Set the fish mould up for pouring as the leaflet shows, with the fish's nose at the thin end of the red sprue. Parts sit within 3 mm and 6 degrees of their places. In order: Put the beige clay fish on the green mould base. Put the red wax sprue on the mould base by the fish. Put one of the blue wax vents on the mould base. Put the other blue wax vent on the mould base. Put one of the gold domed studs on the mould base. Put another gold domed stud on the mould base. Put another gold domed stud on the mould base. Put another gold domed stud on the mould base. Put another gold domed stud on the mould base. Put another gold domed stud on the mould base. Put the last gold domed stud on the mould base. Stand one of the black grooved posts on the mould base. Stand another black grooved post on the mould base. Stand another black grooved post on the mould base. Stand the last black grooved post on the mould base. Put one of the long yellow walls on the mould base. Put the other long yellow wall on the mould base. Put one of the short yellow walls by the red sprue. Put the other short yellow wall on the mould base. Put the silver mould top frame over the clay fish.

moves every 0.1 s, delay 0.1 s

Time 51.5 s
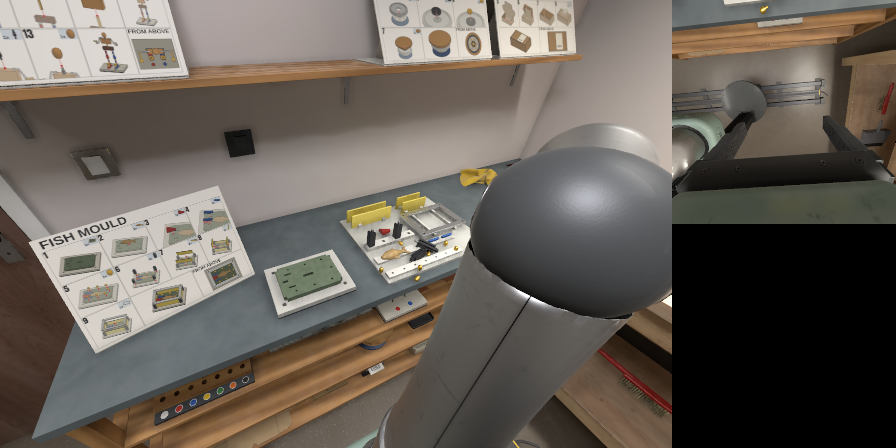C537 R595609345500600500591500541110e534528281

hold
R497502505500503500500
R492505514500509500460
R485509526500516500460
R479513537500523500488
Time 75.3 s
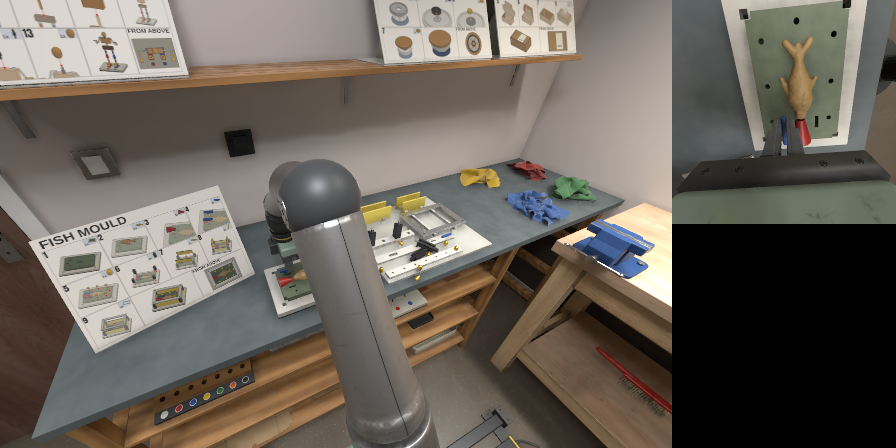C537 R464652390500600500541500409007e494546318

R500508500
R500507500
R500505500
R500503500
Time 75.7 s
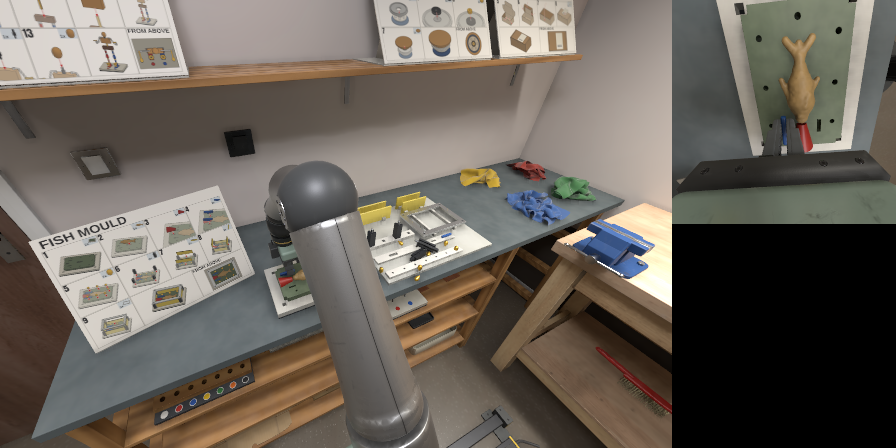C537 R464655389500600500541500409007e494547320

hold
hold
R500500501500500500510
R499500501500500500506
hold
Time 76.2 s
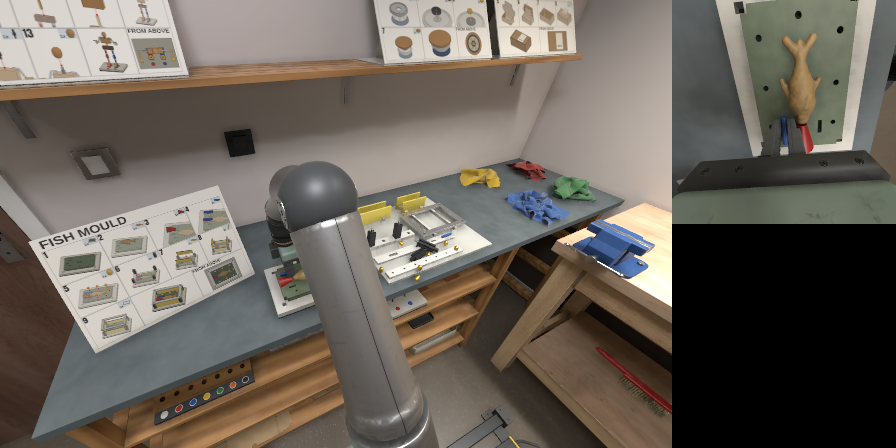C537 R464655390500600500541500409013e494547320

hold
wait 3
R500498500e503497501
R500492500e503492502
R500484501e501484501
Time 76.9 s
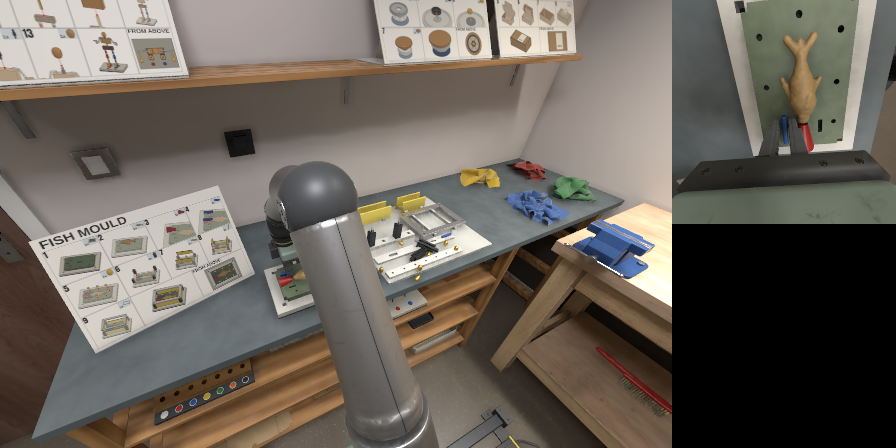C537 R464655390500600500541500409013e495546320

R500478500e500479499
R501474500e501477498
R500476500e501478498
R500479500e500480500
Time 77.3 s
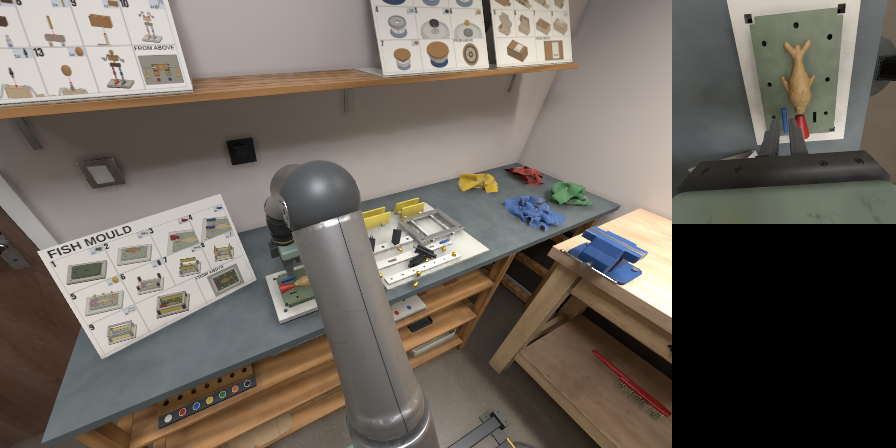C537 R464653390500600500541500409013e495545320

R500481500e500480500
R500481500e500480500
R500481500e500480500
R500484500e499481501
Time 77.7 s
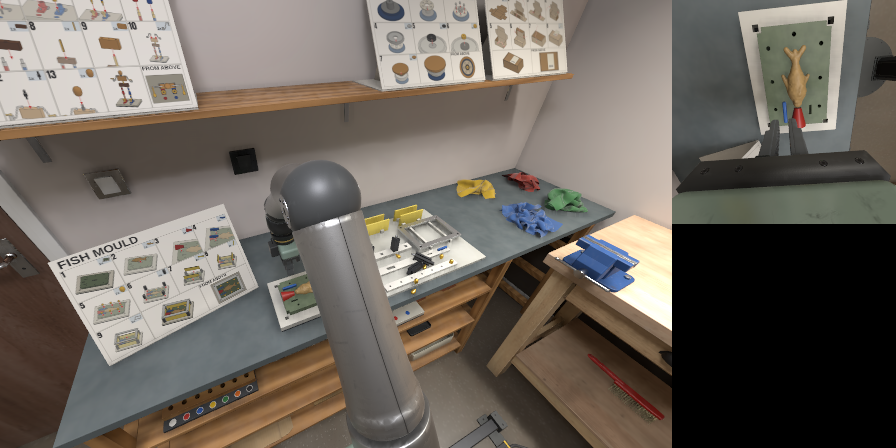C537 R464653390500600500541500409013e495545320

R500491500e499487502
hold
hold
hold
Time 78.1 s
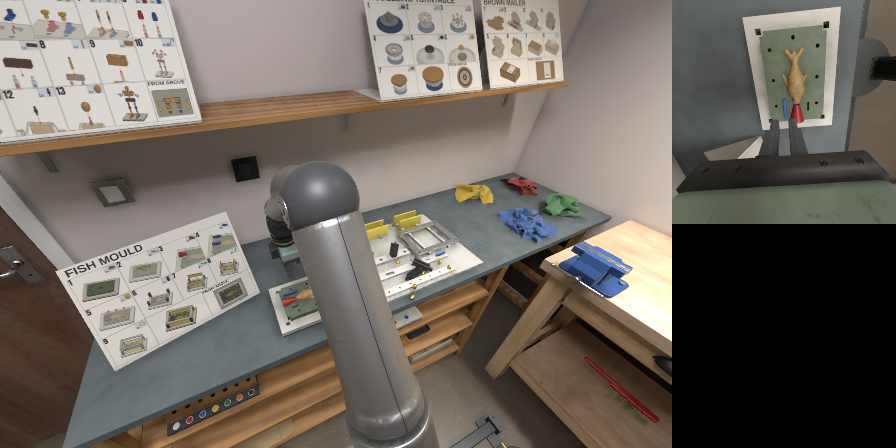C537 R464655390500600500541500409013e494547320

hold
hold
R500500500 B500497500
B500489500
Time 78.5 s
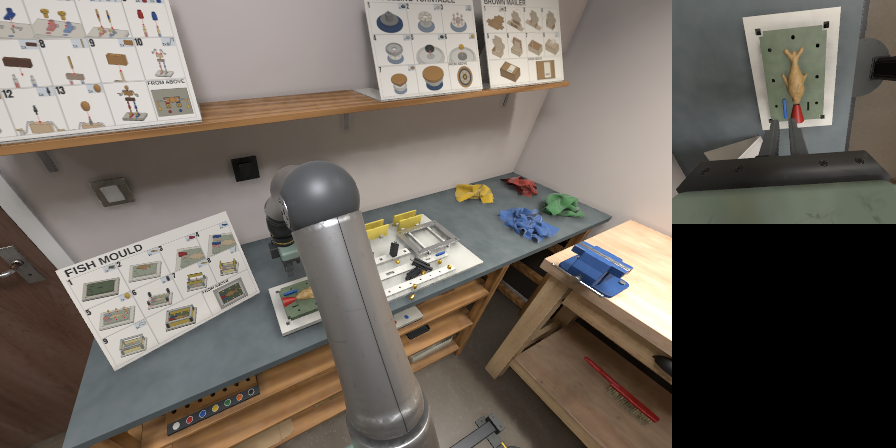C537 R464655390500600500541500409013e494547320

B500479500
B500468500
B500459500
B500451500
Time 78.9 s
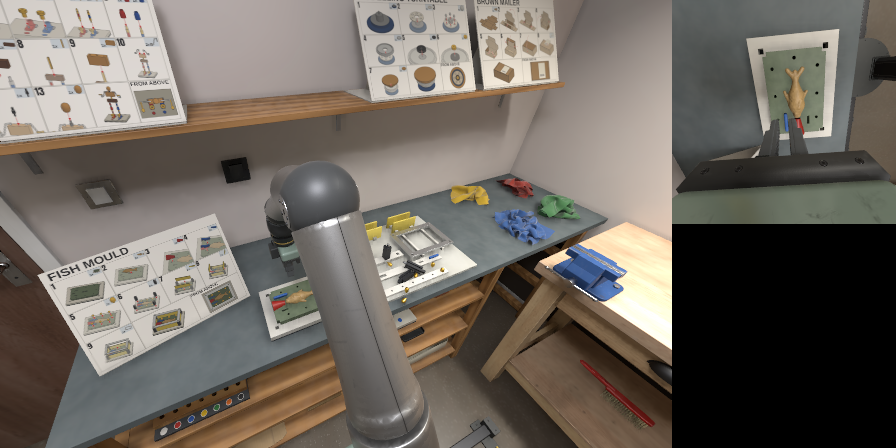C537 R464655390500600500541500409013e493547319

B500444500
B500439500
B500436500
B500435500
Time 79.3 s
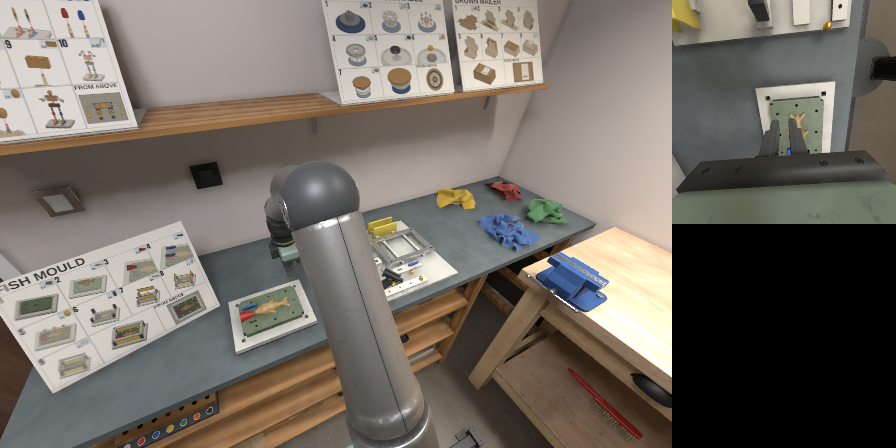C537 R464655390500600500541500409013e494547320

B500435500
B500437500
B500440500
B500446500
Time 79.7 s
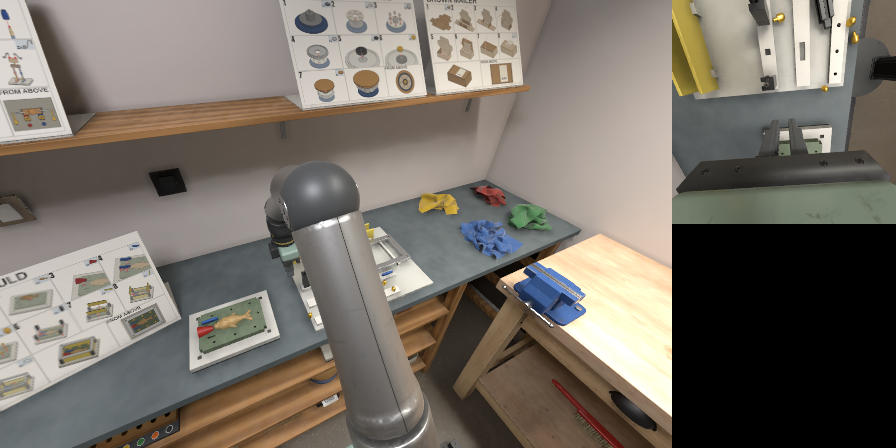C537 R464655390500600500541500409013e491547319

B500453500
B500461500
B500470500
B500480500
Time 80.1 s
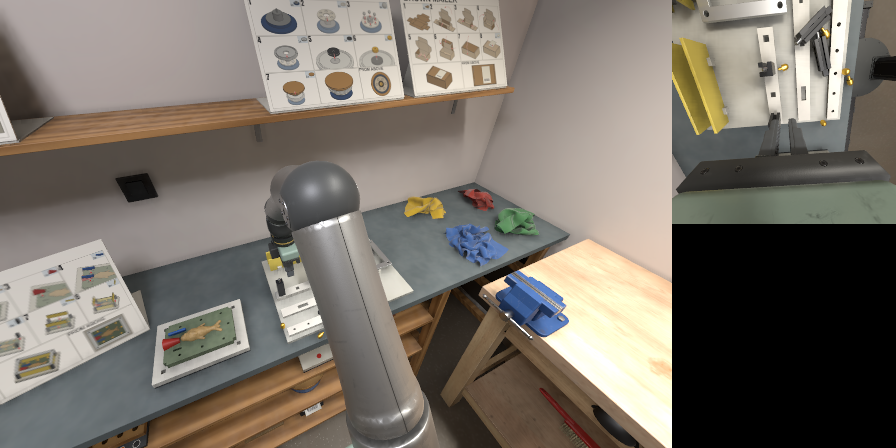C537 R464655390500600500541500409013e494547320

B500491500
hold
hold
hold
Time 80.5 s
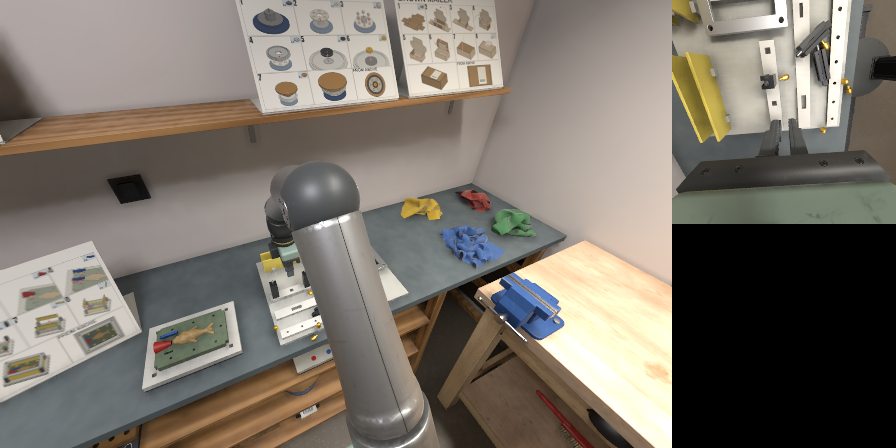C537 R464655390500600500541500409013e495547320

hold
hold
R510502502
R523505505500500500507
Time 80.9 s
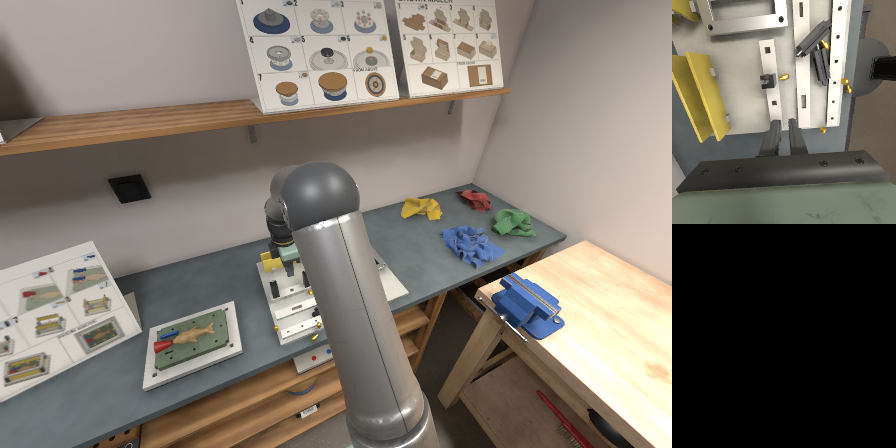C537 R466655390500600500541500409013e495547321

R538508509
R548511511
R555514514
R558517514
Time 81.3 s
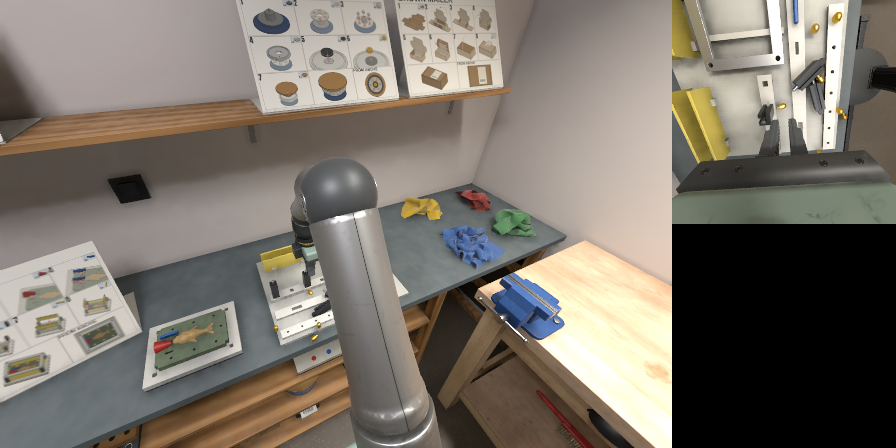C537 R486660395500600500541500409020e503547324

R559519514
R559521513
R555521513
R549520512
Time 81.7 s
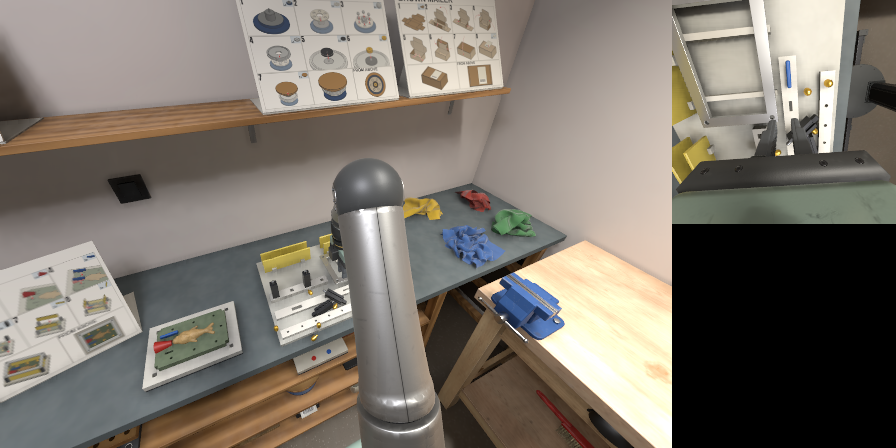C537 R509668400500600500541500409020e510550330

R538516509
R526511506
R512505503
R503502501
